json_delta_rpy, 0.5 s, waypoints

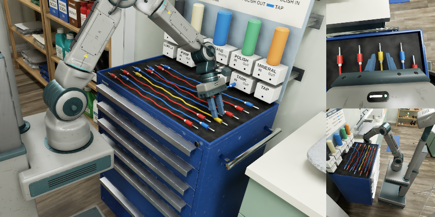R 534 -238 36, 6 -49 -87, -99 -11 0, 29. Base. Camera -207 -839 588, 54 67 -51, 81 -58 8

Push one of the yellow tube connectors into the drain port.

{"arm": {"position": {"x": 0.5, "y": -0.8, "z": -21.1}, "rotation": {"roll": 0.2, "pitch": 0.1, "yaw": -0.2}}}
